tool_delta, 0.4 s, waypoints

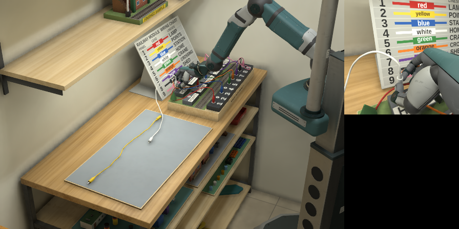R 19 1198 2220, -58 80 -17, -35 -6 93, 1, tips 18 34 106, 19 56 108, 7 44 65. Base. Camera 2102, 0 52 85, 100 0 0

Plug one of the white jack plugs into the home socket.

R506500505501500499499t500507497i501493497m500501498 B500500500
